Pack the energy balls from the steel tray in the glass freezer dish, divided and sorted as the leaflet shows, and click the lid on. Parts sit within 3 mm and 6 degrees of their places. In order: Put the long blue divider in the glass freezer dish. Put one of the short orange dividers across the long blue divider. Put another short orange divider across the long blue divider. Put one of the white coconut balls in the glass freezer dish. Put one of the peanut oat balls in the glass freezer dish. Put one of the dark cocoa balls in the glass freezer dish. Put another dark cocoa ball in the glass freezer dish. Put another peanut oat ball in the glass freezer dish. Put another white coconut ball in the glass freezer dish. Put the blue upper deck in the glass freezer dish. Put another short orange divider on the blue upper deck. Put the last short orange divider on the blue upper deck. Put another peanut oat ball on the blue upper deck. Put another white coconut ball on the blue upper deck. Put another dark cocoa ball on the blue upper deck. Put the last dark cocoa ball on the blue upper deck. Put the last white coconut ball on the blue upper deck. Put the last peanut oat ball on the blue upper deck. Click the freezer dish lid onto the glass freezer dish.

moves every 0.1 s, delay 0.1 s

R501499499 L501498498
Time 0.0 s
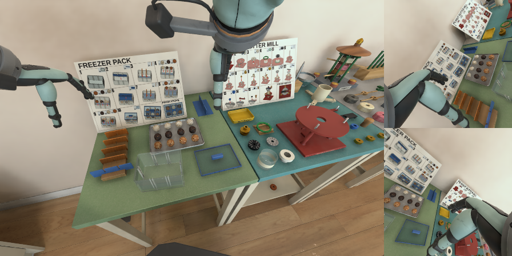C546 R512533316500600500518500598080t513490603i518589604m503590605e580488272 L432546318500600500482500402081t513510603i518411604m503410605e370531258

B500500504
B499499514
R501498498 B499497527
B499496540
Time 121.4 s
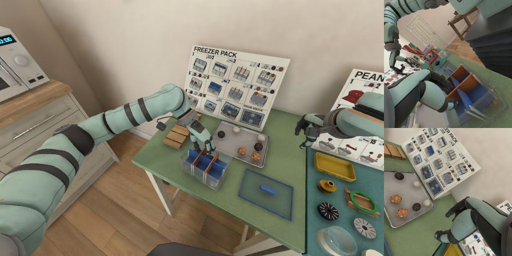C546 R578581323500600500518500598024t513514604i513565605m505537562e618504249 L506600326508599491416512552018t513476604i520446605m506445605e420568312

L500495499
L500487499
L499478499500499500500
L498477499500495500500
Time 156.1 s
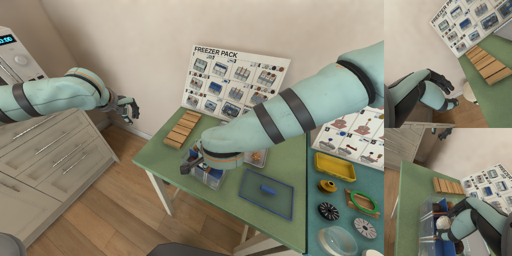C546 R506597314502600492480508598018t513518605i513561605m505537556e570506288 L445581347500600500481501402018t512476605i520446605m506445605e379534282

R508483501t500495500i500504500m500500502
R517485504m500499504
R530490508m500500505
R540496510m500500504
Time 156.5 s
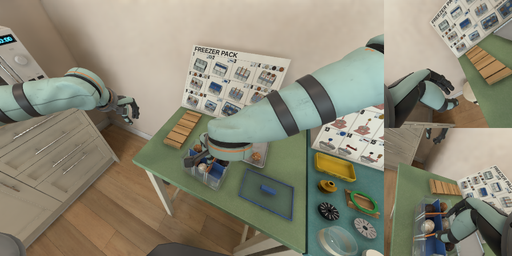C546 R510590315502600492480508598023t512514605i513564605m505537558e575502285 L445581347501600501481501402018t512476605i520446605m506445605e379534282

R546503511
R546506513500499500500
R545509512m500500501
R545511512
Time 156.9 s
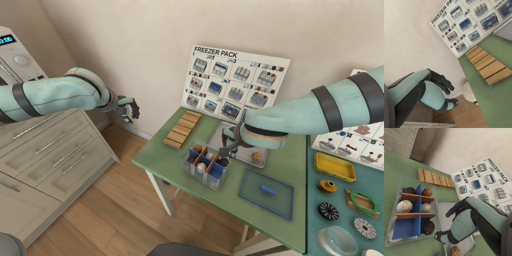C546 R528591321502600492479508597025t512513605i513565605m505537561e590503279 L445581347500600500481501402018t512476605i520446605m506445605e379534282

R545513512
R543516511
R539519510
R533521509
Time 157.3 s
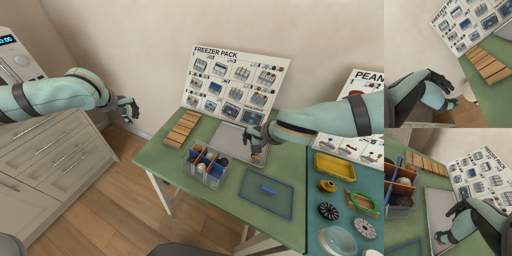C546 R547598326502600492479509597025t512513605i513565605m505537562e603509274 L445581347501600501481501402018t512476605i520446605m506445605e379534282

R521520505
R509516501
R502508499
R500501499
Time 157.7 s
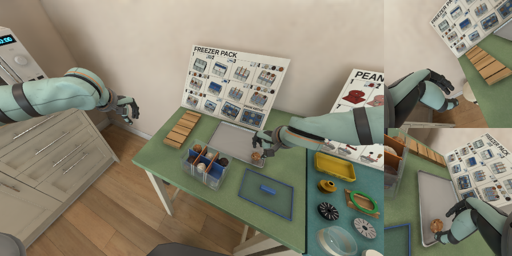C546 R557607329502600491479509597025t512513605i513565605m505537562e607515273 L445581347500600500481501402018t512476605i520446605m506445605e378534282

hold
hold
R500509499t500505500i500496500
R499519498
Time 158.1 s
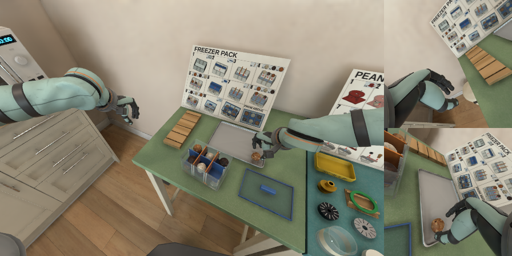C546 R557608329502600492479508597025t512513605i513565605m505537562e607516274 L445581347500600501481501402018t512476605i520446605m506445605e379534282

R500514499t500505500i500496500
R500506499t500505500i500496500
Rt500504500i500496500
Rt500504500i500496500
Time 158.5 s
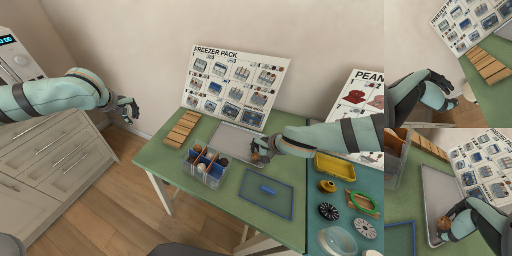C546 R557614329502600492479509597017t512519605i513560605m505537562e607521275 L445581347500600500481501402018t512476605i520446605m506445605e379534282

Rt500502500i500499500
Rt501505499i501496499m500500498
Rm500500497
R500498499t500507499i500494499
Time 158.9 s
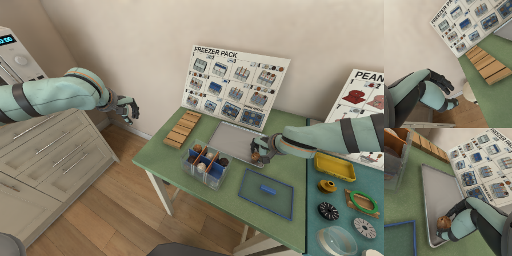C546 R557613329502600492479509597016t513520605i513560605m505537561e607521276 L445581347500600500481501402018t512476605i520446605m506445605e379534282

R500495499i500494499m500500497
R500489498t500506499m500500497
R498480497e496482496
R493471495e495477494
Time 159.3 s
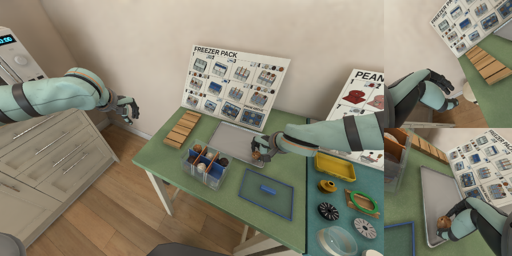C546 R556610329502600492479509597015t512520605i513560605m505537558e607519275 L445581347500600500481501402018t512476605i520446605m506445605e379534282

R482465490e493476494
R472463484e488474496
R464468480
R458475478
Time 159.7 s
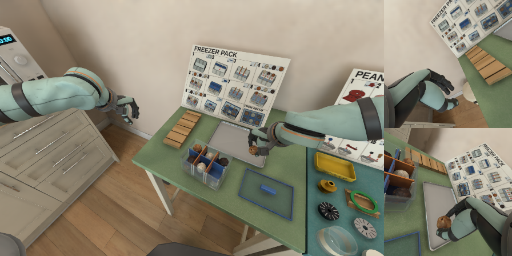C546 R549597325502600492479508597015t512520605i513560605m505537557e604508272 L445581347500600500481501402018t512476605i520446605m506445605e379534282

R456482476499501500500
R455486475
R456491476
R459496478
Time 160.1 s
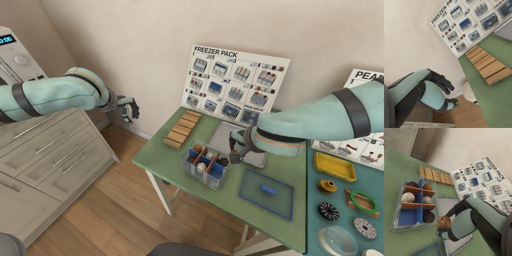C546 R528589314502600492480509598015t512520605i513560605m505537557e593501276 L445581347500600500481501402018t512476605i520446605m506445605e379534282

R468501482
R480504488500500501500
R491503494
hold
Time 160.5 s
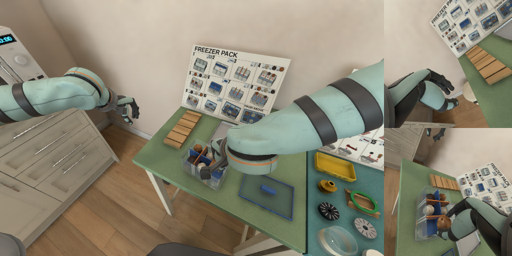C546 R516590307502600491480509598015t512520605i513560605m505537557e581500282 L445581347501600500481501402018t512476605i520446605m506445605e379534282

hold
hold
R501508498
R502516498
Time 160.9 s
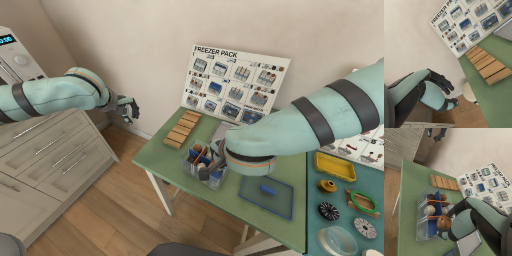C546 R515590307502600492480509598015t512520605i513560605m505537557e580501282 L445581347500600501481501402018t512476605i520446605m506445605e379534282

R502516498
R501512498
R501506499
R501501499
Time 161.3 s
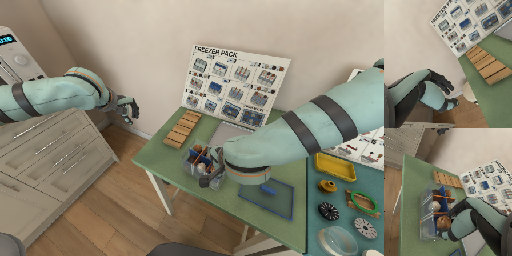C546 R515597307502600491480509598015t512520605i513560605m505537557e579505285 L445581347500600500481501402018t512476605i520446605m506445605e379534282

hold
hold
Rt500504499i501495499m500500499 Lt500503500i500497500m500498500
R501497499t500501500i500498500 L503499498t500506500i500494500m500494500
R501496499t500499500i500501500m500500501 L513498493
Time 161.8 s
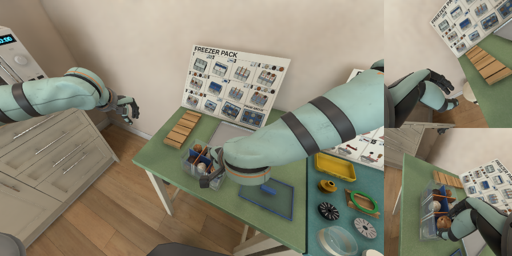C546 R515597307502600491480509598015t512520605i513560605m505537556e579506286 L445581347500600500481501402020t512477605i520445605m506444605e379534282

R501494499t500499500i500502500m500500501 L525497488500501500500
R501489499t500498500i500502500 L536497484500503501500
R501483499500501500500t500498500i500503500 L543498480500503501500e520507528
R503476499500502500500t500494500i500505500m500500501e503482488 L546498478500503500500e525506530
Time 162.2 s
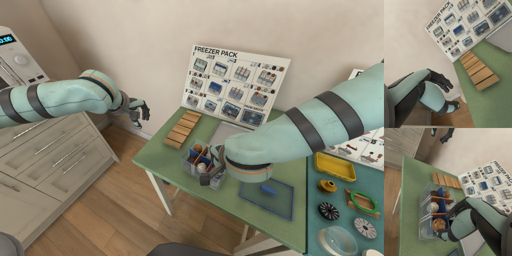C546 R516594307501600491480509598018t512518605i513562605m505537557e579504285 L458581342500600500479500402029t512481604i520440605m506439605e383536288

R508469499501504500500i500503500m500500503 L547498478500503500500e530507532
R518463499501505500500m500500504 L547499478500504500500
R529461500501507500500 L547500478500504500500
R538464501501507500500m500500503 L547500478500503499500
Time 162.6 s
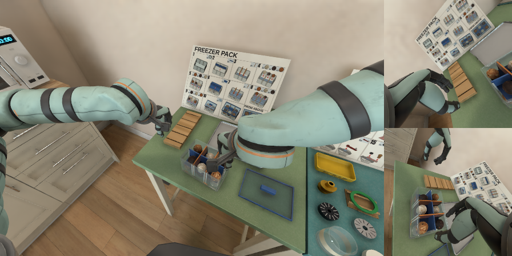C546 R521580308501600493487508599025t512513605i513565605m505537560e584495277 L478581333500600501474500403029t512482604i520440605m506439605e395539302

R545471502501507499500 L547500478499503499500
R550478502501508499500 L547501478500504500500
R552483502501508499500 L546501478500504500500
R553487502501507499500 L546502478500503500500
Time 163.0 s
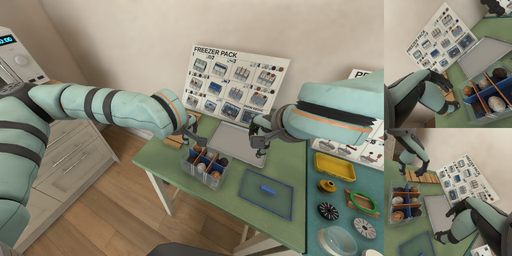C546 R540569309500600494498506600025t512513605i513565605m505537562e600491261 L498582324500600500469500405029t512482604i520440605m506439605e414539313

R553490503501507499500 L545503479500503500500
R554493503501507499500 L545504479500503499500
R554495503501508499500 L545505478500504499500e550506504
R553497503501508499500 L544507479500504499500e549508500
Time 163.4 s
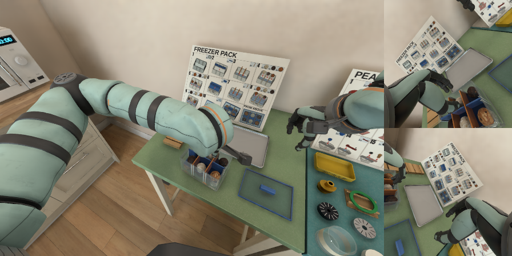C546 R561566311499600496507504600025t512513605i513565605m505537562e615497245 L516584317500600500466500406029t512482604i520440605m506439605e437538319

R553499503501507499500 L544508479500503499500e547508497
R553500503501507498500 L543509479500503499500e546510493
R553501503501508498500e514522478 L542512479500504499500e543513491
R553503503501508499500e513524481 L540516481500504499500e540517488
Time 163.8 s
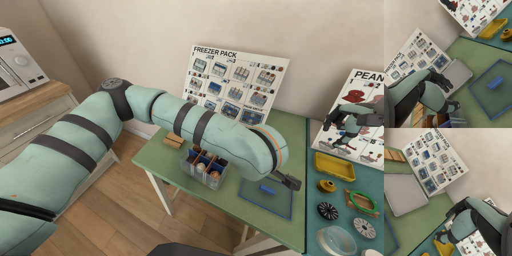C546 R584565313499600497518503598025t512513605i513565605m505537562e624506231 L536588308499600500461500408029t512482604i520440605m506439605e459541318

R553505503501508499500 L538521482500503499500e537521486
R551506503501507499500 L532526485500503499500
R546508502501507499500 L524530488500503499500
R534508501501506498500 L513526493500503498500
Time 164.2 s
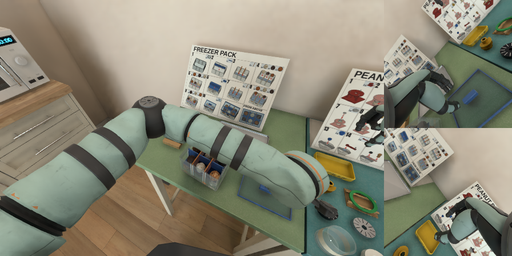C546 R609568315498600499530502595025t512513605i513565605m505537562e628515223 L554600300499600500456499410030t512482604i520440605m506439605e475548312

R522507501501504498500 L504520497
R510503500 L499510499
R502500499 L499502500
hold
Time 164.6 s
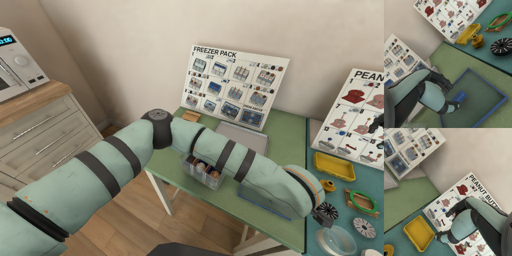C546 R618571315500600500534500594025t512513605i513565605m505537562e629517221 L557607298500600500454500411030t512482604i520440605m506439605e478555309

hold
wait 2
R498498500 L497498500
R496498500 L496499500
hold
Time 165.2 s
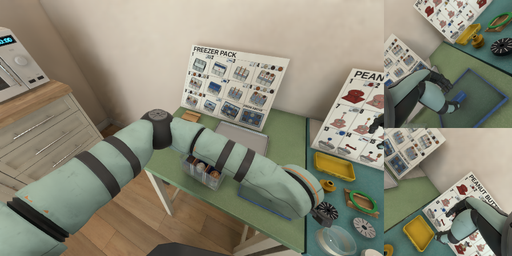C546 R618571315500600500534500594025t512513605i513565605m505537562e629517222 L557607299500600500454500411030t512482604i520440605m506439605e478555310

hold
L499498499
hold
L499501499t500495500i500505500m500505500
L498509499t500494500
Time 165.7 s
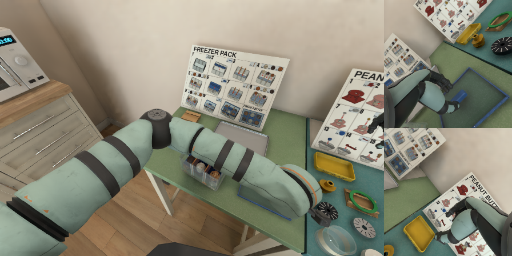C546 R618571315500600500534500594025t512513605i513565605m505537562e629517222 L556608299500600500454500411029t512482604i520440605m506439605e477555310

L498513499i500506500m500506500
L499511499t500495500i500506500m500506500
L499506499t500496500i500506500m500506500
Lt500496500i500506500m500506500
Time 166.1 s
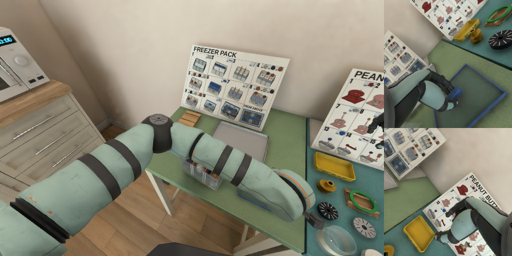C546 R618571315500600500534500594025t512513605i513565605m505537562e629517222 L556613298500600500454500411016t512475605i520447606m506447606e477558309

Lt500496500i500506500m500506500
L498499500t500499499i500502499m500501499
Lt501492497i499504498m499503498
L499499499t502485495i498506497m499505497
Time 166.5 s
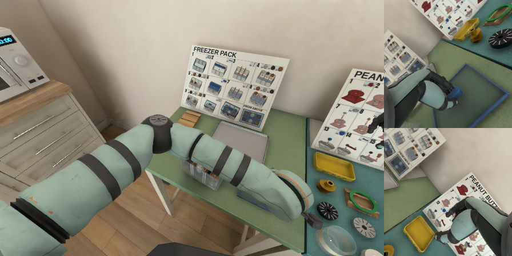C546 R618571315500600500534500594025t512513605i513565605m505537562e629517222 L556613299500600500454500411012t512475605i521451606m506450606e477559309

L499497499t502482494i498507497m499507497
L499493499t502484495
L498487499501500500500i499508497
L496477500501501500500
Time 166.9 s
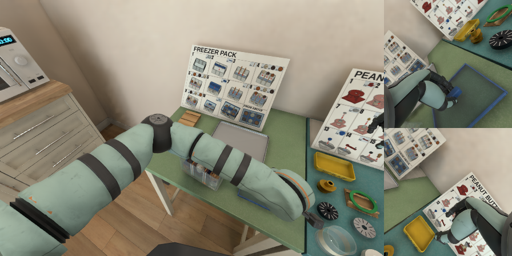C546 R618571315500600500534500594025t512513605i513565605m505537562e629517222 L556612299500600500454500411009t513472604i520450605m505450605e477558309

L492467502502502500500
L484460505502502500500
L475458508502502500500
L466461511503502501500
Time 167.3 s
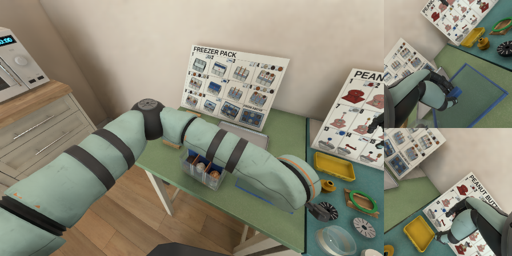C546 R618571315500600500534500594025t512513605i513565605m505537562e628517222 L552600300500600502452502412009t513472604i520451605m505450605e474550312

L460468514503502501500
L456474516503502501500
L453480517503503501500
L452486517503503501500e447499506
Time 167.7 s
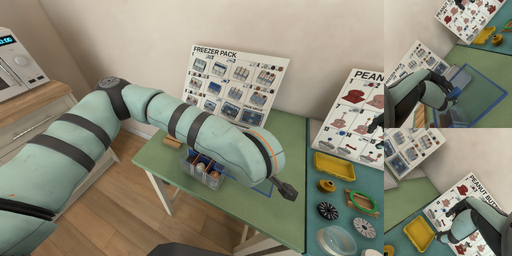C546 R618571315500600500534500594025t512513605i513565605m505537562e629517222 L536586306501600507449506414009t513472604i520451605m505450605e457540318

L452492518502502501500e446505502
L453499517502502501500e446509498
L459505514502502501500e452512495
R499497499 L472510509502501501500
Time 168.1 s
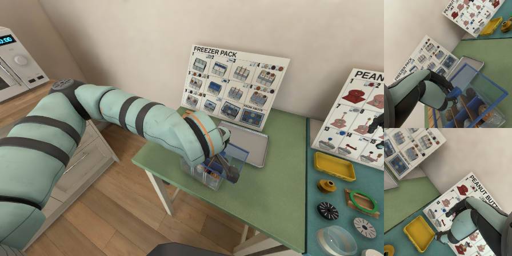C546 R618571315500600500534500594025t512513605i513565605m505537562e629517222 L514583315501599511445510417009t513472604i520451605m505450605e434541319

L485510505
L494506502
hold
hold
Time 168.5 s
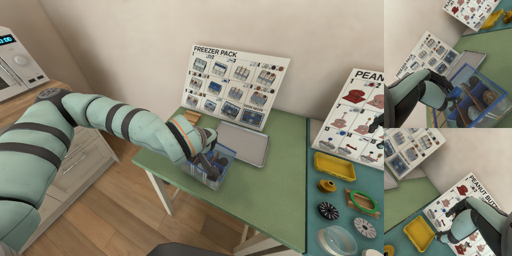C546 R618571315500600500534500594025t512513605i513565605m505537562e629517221 L508586317500599512444510417009t513472604i520451605m505450605e424545317

hold
L499504499502500500500
L499510498
L499510498502500500500t501485495
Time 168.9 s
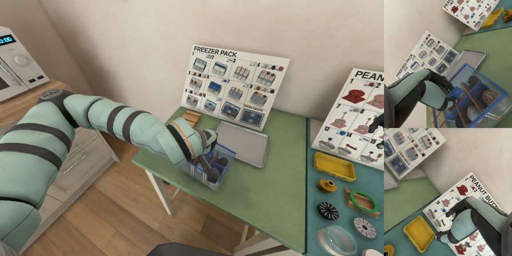C546 R618571315500600500534500594025t512513605i513565605m505537562e629517221 L508588317500599514445512418009t513472604i520451605m505450605e425546317

L499506499501500500500
L498503501
L498501503
L498499503
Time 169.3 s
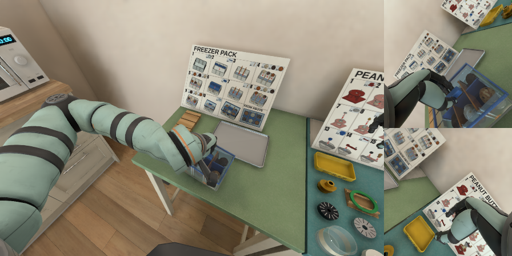C546 R618571315500600500534500594025t512513605i513565605m505537562e629517221 L508591317500599515445512418009t512472604i520451605m505450605e425549317

L498499503
L498501503496500500500
L498503503493499500500
L498503503492499500500
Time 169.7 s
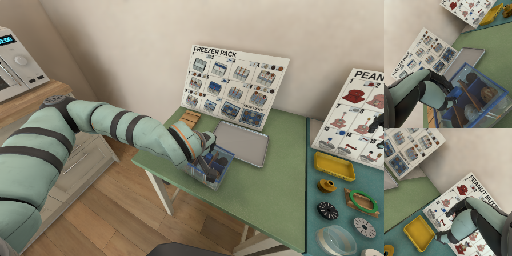C546 R618571315500600500534500594025t512513605i513565605m505537562e629517222 L508592319499599511445509417009t513472604i520451605m505451605e423550317

L498503503493500500500
L499501501496500499500
L499499499
L498499499500500500500
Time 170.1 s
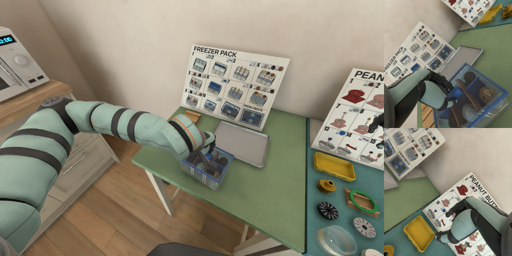C546 R618571315500600500534500594025t512513605i513565605m505537562e629517222 L508594319500600502445502416009t513472604i520451605m505451605e422551316

hold
L499498499
hold
L498499499
L498501499
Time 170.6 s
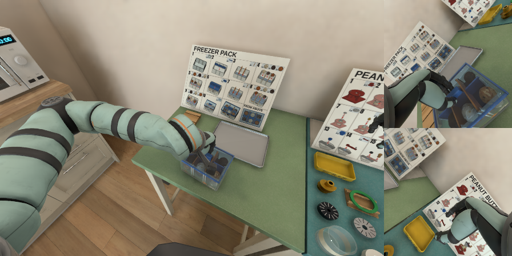C546 R618571315500600500534500594025t512513605i513565605m505537562e629517222 L508594319500600502445502417009t513472604i520451605m505450605e422550316

L499504499
L499505499
L498507499
L498508499
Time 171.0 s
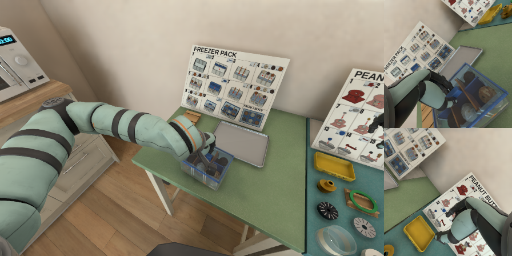C546 R618571315500600500534500594025t512513605i513565605m505537562e629517222 L508594319500600503445502417009t512472604i520451605m505451605e422551316

L499508499
L498508500
L498509500
hold
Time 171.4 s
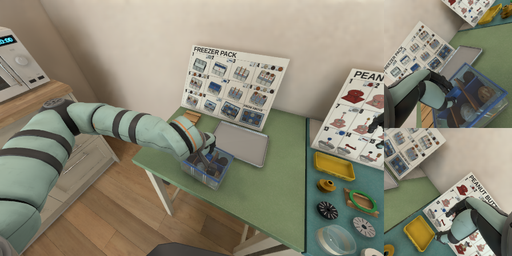C546 R618571316500600500534500594025t512513605i513565605m505537562e629517223 L508595319500600503445502417009t512472604i520451605m505450605e422552317

hold
Le500519497
Le501540493
Le503554488
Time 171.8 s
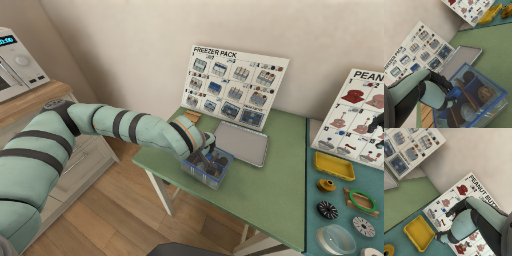C546 R618571316500600500534500594025t512513605i513565605m505537562e629517223 L508595320500600503445502417009t512472604i520451605m505450605e422554317

Le507558484
Le511559480
L499509499e515559476
Lt501490497i499505498m500505498e516551475
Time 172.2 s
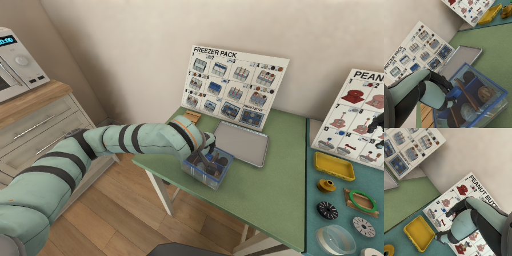C546 R618571316500600500534500594025t512513605i513565605m505537562e629517223 L508595320500600502445502417009t512472604i520451605m505450605e425575311

L498507500t500498500i500501500m500501500
L498506500t500501500i500499500m500499500e503512492
L499504499t500502500i500499500m500499500
L499503499t500503500i500498500m500498500
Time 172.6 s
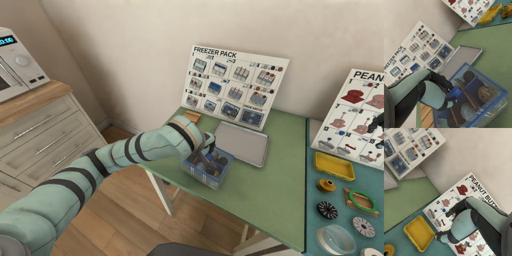C546 R618571316500600500534500594025t512513605i513565605m505537562e629517223 L508595320500600502445502417010t513472604i521450605m505449605e429587306

Lt500504500i500497500m500498500
L499498499t500509501i500491500m500491500
L499485499t500512501i500488500m500489500
L498471499t500509501i499491500m500492500
